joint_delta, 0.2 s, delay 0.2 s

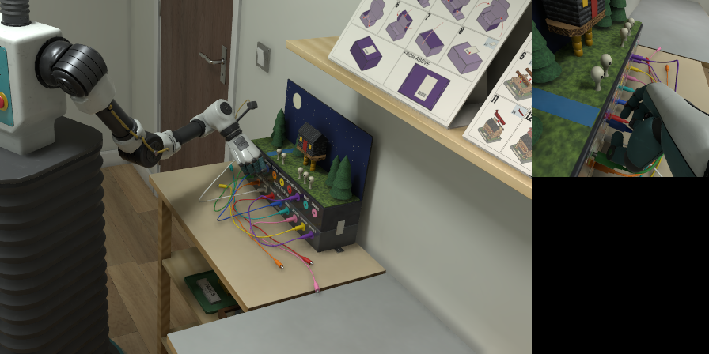R joints 31 2 60 -43 -90 130, 544 -393 102, 40 -25 -88, -53 -85 0, 11, tips 18 28 106, 18 65 108, 7 43 74, -10 40 66, -21 39 60. Torso joints 424. Base. Camera -1055 -1291 1067, 77 42 -47, 52 -85 8

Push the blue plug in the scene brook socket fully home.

R499500491500509507498t499503500i500498500m500500500r500500500l500500500 B500500500
